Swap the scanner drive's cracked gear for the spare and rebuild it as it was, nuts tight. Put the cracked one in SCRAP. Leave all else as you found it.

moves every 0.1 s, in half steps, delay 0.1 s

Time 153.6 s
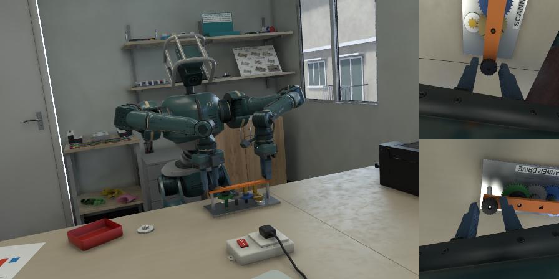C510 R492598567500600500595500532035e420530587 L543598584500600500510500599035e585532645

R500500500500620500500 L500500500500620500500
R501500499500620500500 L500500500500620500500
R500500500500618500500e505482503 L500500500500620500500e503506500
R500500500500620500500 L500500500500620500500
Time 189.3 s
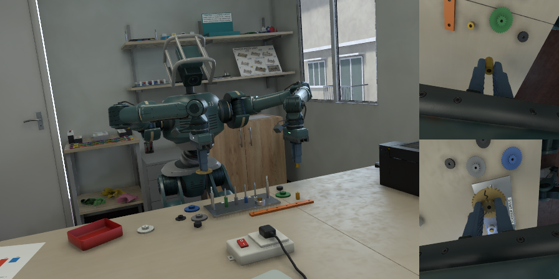C510 R480581562500600500468500595019e409530589 L575588594500600500468500595014e599529666

R372518456
R371522454
R371522454
R369520456
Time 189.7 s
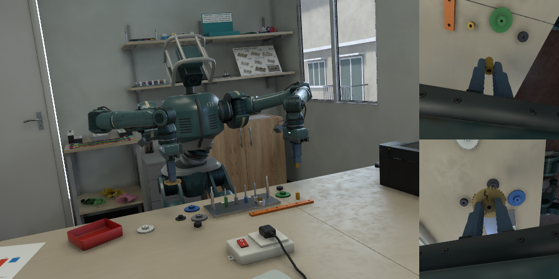C510 R453585553500600500468500595019e390534594 L575588594500600500468500595014e599529666

R369520456
R371520454e444508534
R370522453 Le499496499
R371520454
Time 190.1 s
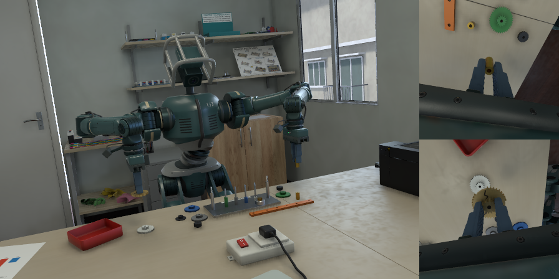C510 R426590543500600500468500595019e377536601 L575588595500600500468500595014e599529666

R372524456
R376538458
R387550461
R418562471
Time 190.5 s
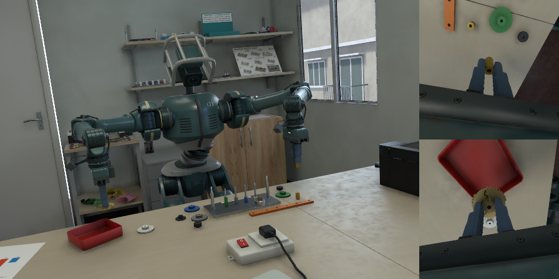C510 R400597534501600500468500595019e373540604 L575588594500600500468500595014e599529666

R453562483499500501500
R482540492
hold
R501500499
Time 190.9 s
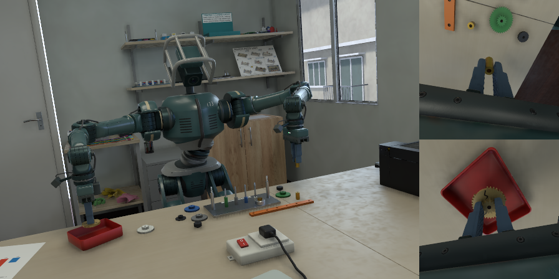C510 R394606532500600500468500595019e373543604 L575588594500600500468500595014e599528666

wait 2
R506506500
R508512500
R511514501
R508516500
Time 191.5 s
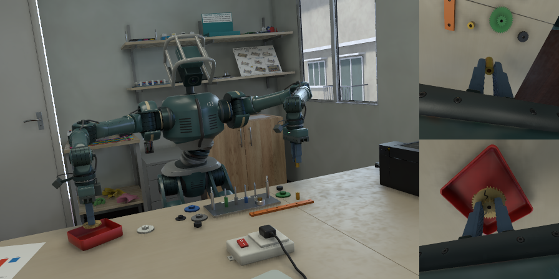C510 R395607531500600500468500595019e374544603 L575588594500600500468500595014e599529666

R506532500
R501546499
R500542500
R500530500
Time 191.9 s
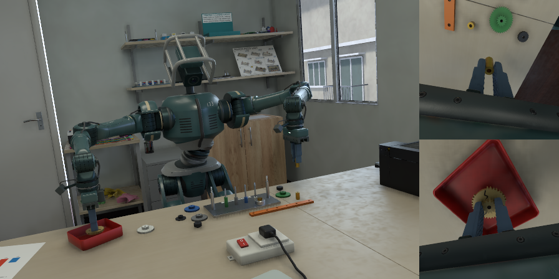C510 R396615531500600500468500595019e375546603 L575588594500600500468500595014e599529666

R500516500
R500508500500500500513
hold
R500502500
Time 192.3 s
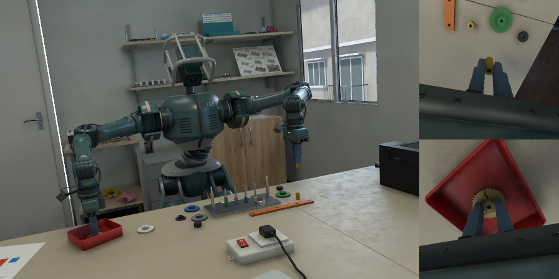C510 R396618531500600500468500595032e375547602 L575588594500600500468500595014e599528666

hold
R500498500
R500478500
R503456500
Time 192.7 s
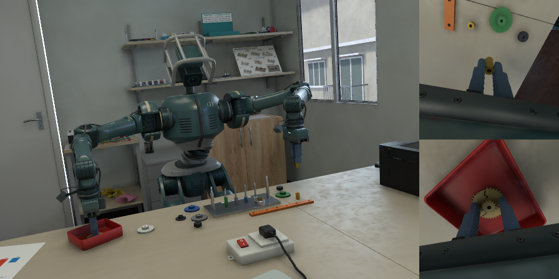C510 R396616531500600500468500595032e375547602 L575588594500600500468500595014e599529666

R510434502
R524430506
R555452510
R581484516
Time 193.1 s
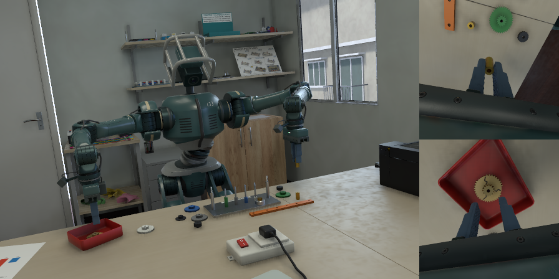C510 R404604533500600500468500595032e374543603 L575588595500600500468500595014e599528666

R595510520e522494483 L500500500e500500500
R598522520
R597528518
R595530520
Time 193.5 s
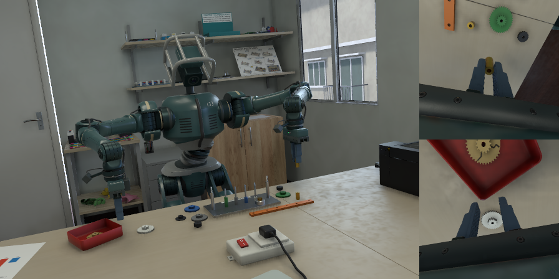C510 R422607537500600500468500595032e380543599 L575588595500600500468500595014e599528666

R583526517
R563520513
R535512506
R513504502
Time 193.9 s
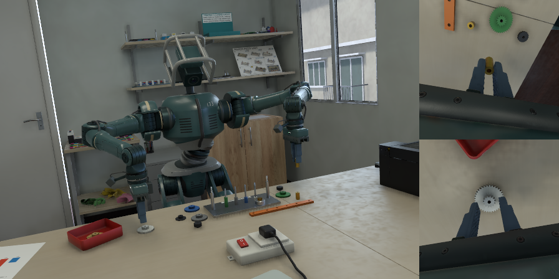C510 R435612540500600500468500595032e386544595 L575588595500600500468500595014e599528666

hold
hold
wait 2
R499512499
R499526499
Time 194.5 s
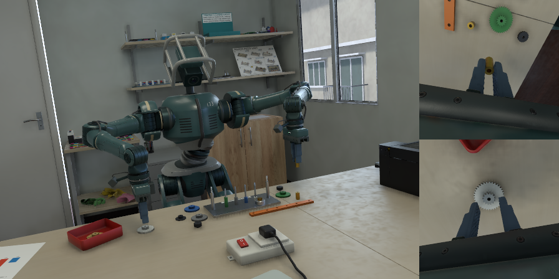C510 R435612540500600500468500595032e386545595 L575588595500600500468500595014e599528666

R499532501
R499526501
R500516500
R500508500500500500482
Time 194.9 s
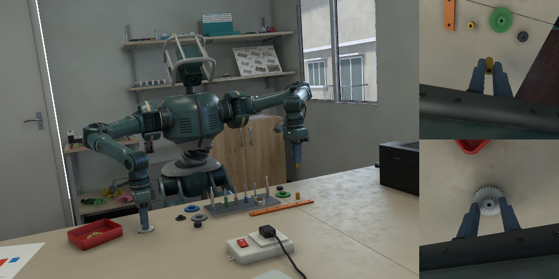C510 R435618540500600500468500595032e386547595 L575588595500600500468500595014e599529666

R500502500
hold
hold
R500496500
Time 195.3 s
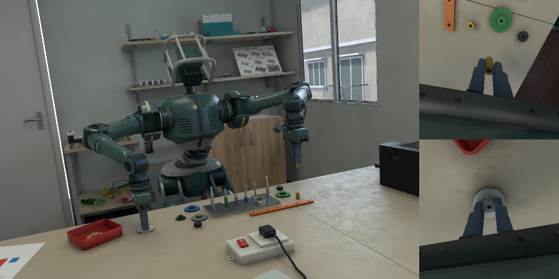C510 R435618540500600500468500595018e386547595 L575588595500600500468500595014e599529666

R504472502
R514442504500500500495
R540414515e506460497 Le500500500
R568406528
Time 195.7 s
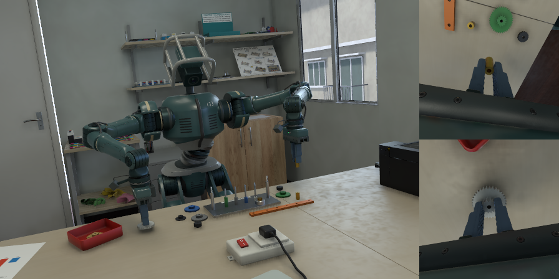C510 R439608541500600500468500595018e387543595 L575588595500600500468500595014e599529666

R595416541500500500500
R614438546
R623458551
R629472554
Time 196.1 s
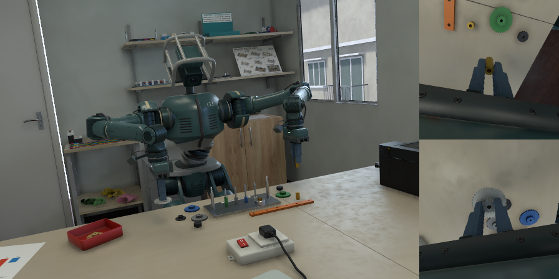C510 R458594549500600499468500595018e397536591 L575588595500600500468500595014e599529666

R630484556e588484478
R630490556e594486483
R631496554e604490487
R631500554
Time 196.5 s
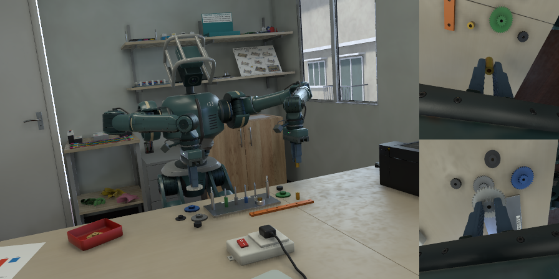C510 R485591561500600500468500595018e417534587 L575588595500600500468500595014e599529666

R631502554
R631502554
R631502554
R626504554
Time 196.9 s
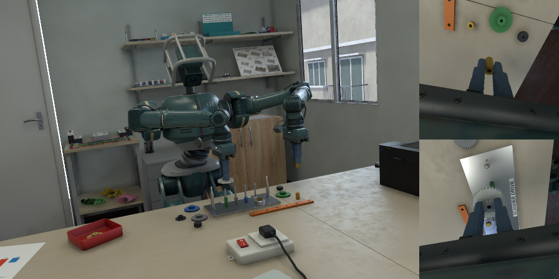C510 R512591573500600500468500595018e442534589 L575588595500600500468500595014e599529666

R600516542
R569528529
R536522513
hold
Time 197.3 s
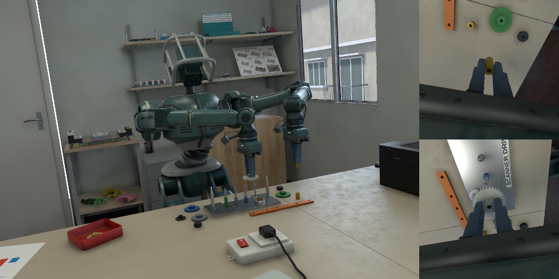C510 R531595581500600500468500595018e457537595 L575588595500600500468500595014e599529666

hold
hold
R500500500
R500504500
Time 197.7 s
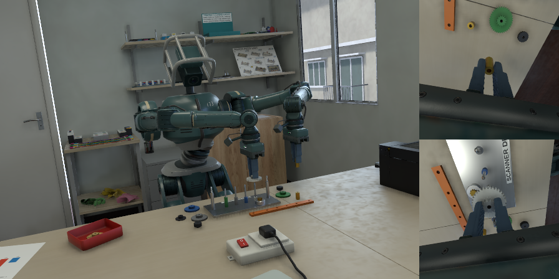C510 R532596581500600500468500595018e457537595 L575588595500600500468500595014e599529666

R499520499
R499538499
R499558499
R500568500
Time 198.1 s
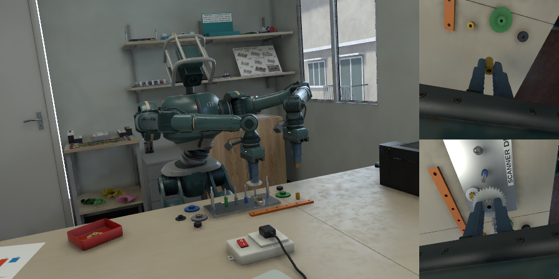C510 R532603581500600500468500595018e458541595 L575588595500600500468500595014e599529666

R499560501
R499540501
R500522500
R500510500500500500514
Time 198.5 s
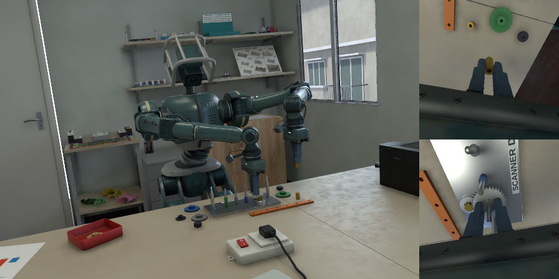C510 R532612581500600500468500595018e458546595 L575588595500600500468500595014e599529666

R500504500
hold
hold
R500496500 L497500500
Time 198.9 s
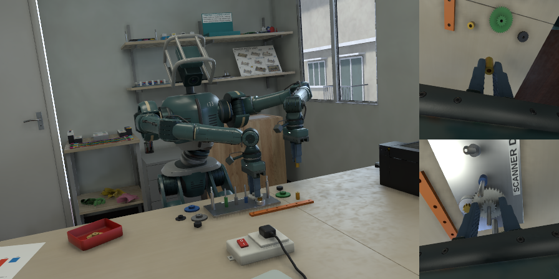C510 R532613581500600500468500595032e458547595 L575588595500600500468500595014e599529666

R500476500 L488500495
R497452500 L476500492
R486428499 L461500486
R470420500 L450500483
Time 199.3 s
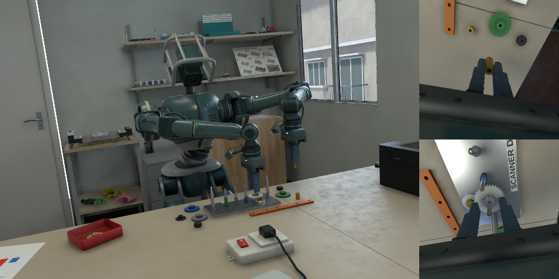C510 R530604581500600500468500595032e456542594 L570588593500600500468500595014e598528663

R441436497 L440500481
R414466497 L439500480e473492460
R400494496 L435500478e471490462
R397512498 L435500478e470490463
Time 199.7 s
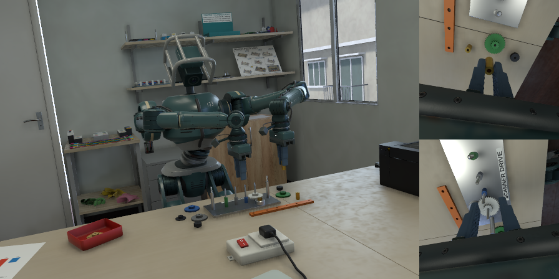C510 R515595580501600499468501595032e439536589 L557588589500600500468500595014e592527655

R397522498 L436502479
R398528497 L438500478
R401532497e408506499 L436500477
R402536499e410506505 L435500478
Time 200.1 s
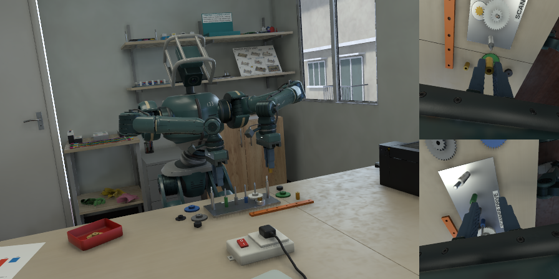C510 R494601579501600499468501595032e418537587 L544589584500600500468500595014e585526646

R402536499 L439504480
R405536499 L446508481
R425540497 L458518486
R451542499 L474522491
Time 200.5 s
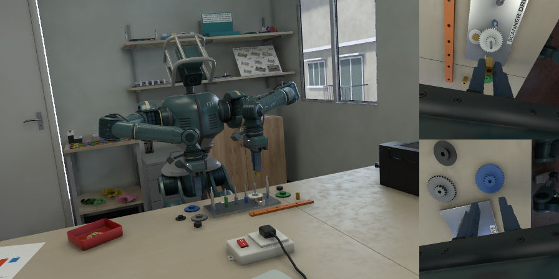C510 R474610579501600499468501595032e401540589 L532591580500600500468500595014e578527640

R475528499 L489516497
hold
R500500500
hold
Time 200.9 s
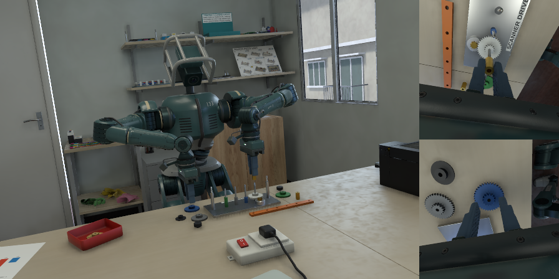C510 R472612579500600499468501595032e398542590 L531593580500600500468500595014e577528639

R500502500 L500502500
R500506500 L500514500
R501514499 L500530500e499506499
R501522499 L499544501
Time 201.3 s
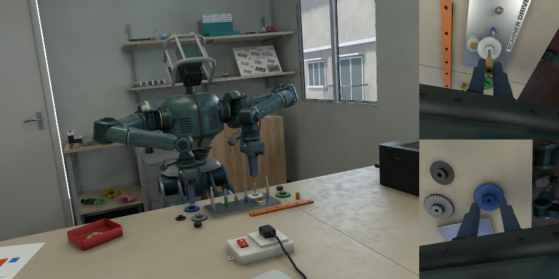C510 R472613579500600499468501595032e399542590 L531596580500600500468500595014e577529638

R500524500 L499550501
R500520500 L499544501
R500514500 L500532500
R500510500 L500518500
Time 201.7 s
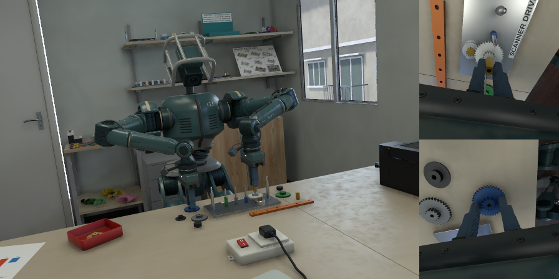C510 R472618578500600500468500595032e399544590 L531604580501600500468500595014e576533637

R500506500 L500510500
hold
hold
R500500500501500501482 L500502500501500501514
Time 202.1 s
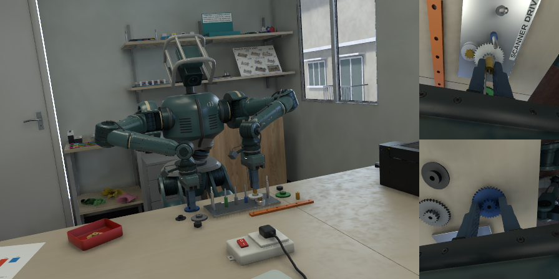C510 R472618578500600500468501595032e399545590 L531606580500600500468500595014e576534637

hold
R500500500500500500500
L500498500
hold
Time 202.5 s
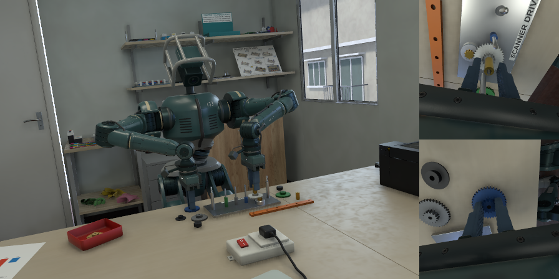C510 R472618578500600500468500595020e399545590 L531606580500600501468499595028e576535637

R500500500500500500494
R503486500 L501488499
R506460500 L503466500
R520432498 L516446499
R541414498e532454493 L540438499
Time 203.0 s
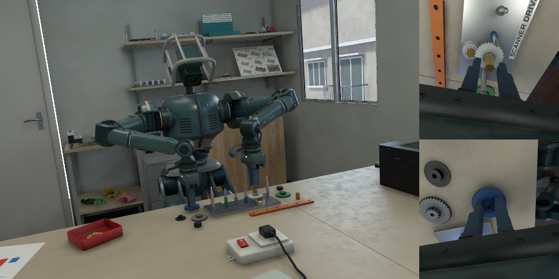C510 R473613578500600500468500595019e400542590 L531601580500600501468499595028e577532638

R568418498 L570450497e531474531
R589434498 L592478498e538488536
R604456496 L601502499e540504536
R612472496 L602518500e538516533
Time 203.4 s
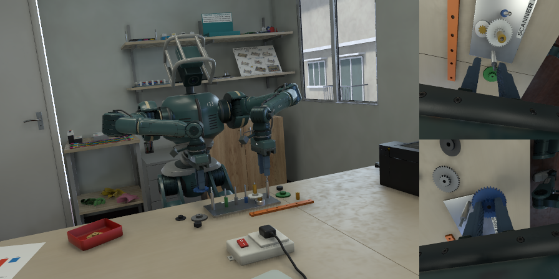C510 R488598578500600500468500595019e416534587 L547593579499600500468499595028e584529645

R616484498 L598532498499500499500e531522526
R616496498 L588550499e526526523
R606502496 L569558500
R591506497 L544562501
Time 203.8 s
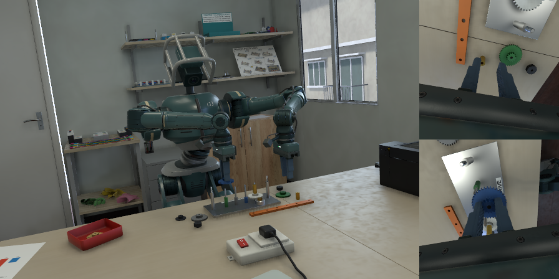C510 R512595578499600500468499595019e440535589 L566601579500600500468500595028e590535650

R564506497 L520548501
R531504499 L507524499
hold
hold
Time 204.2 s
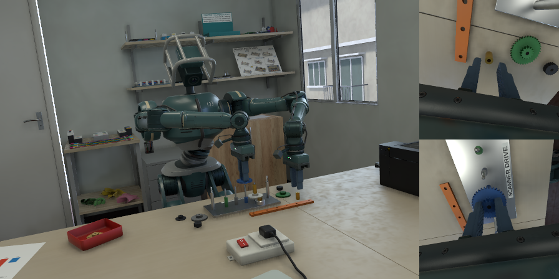C510 R523596578500600500468500595019e448536591 L570609579500600500468500595028e590538650

R499500499
hold
R499502499 L500502500
R499516499 L499508501
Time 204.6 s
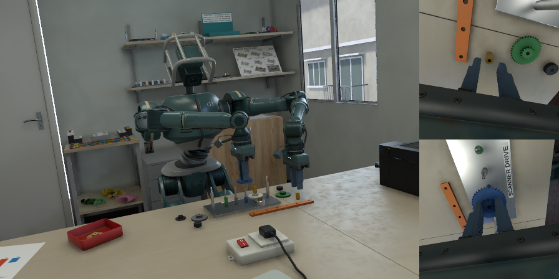C510 R522596578500600500468500595019e448536591 L570609579500600500468500595028e590538650

R499534499 L499518501
R500552500 L500528500
R500560500 L500534500
R500554500 L500530500
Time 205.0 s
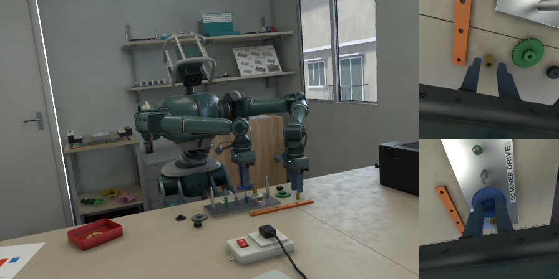C510 R522605578500600500468500595019e449541591 L570614579500600500468500595028e590541649

R500536500 L500520500
R500520500 L500512500
R500510500 L500506500
hold
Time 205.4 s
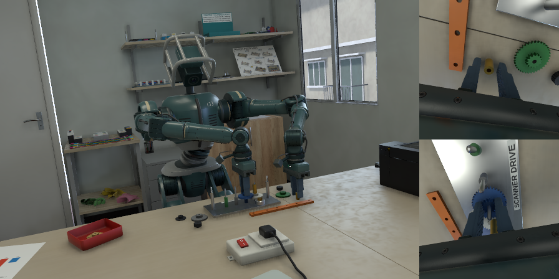C510 R523611578500600500468500595019e449544591 L570617579500600500468500595028e590542649

hold
R500502500500500500513 L500500500500500500482
hold
hold
L500500500
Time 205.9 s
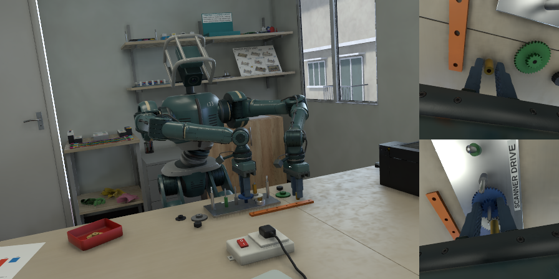C510 R522611578500600500468500595032e449544591 L570617579500600500468500595015e590542649

hold
hold
R497486500 L500488500500500500495
R495460497 L499468501
R479438489 L492442500e501468504
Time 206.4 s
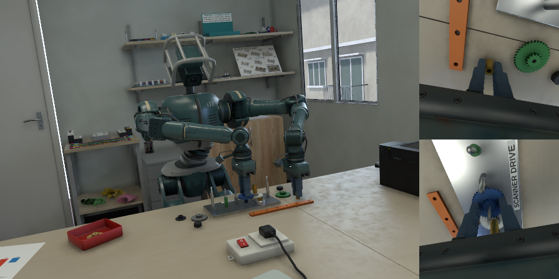C510 R522607578500600500468500595032e448542591 L570614579500600500468500595014e590541650

R456430475 L479424497e495458497
R431436462 L461420495e489458494
R416450454 L439428495e482464486
R408466451 L424446496e476472479
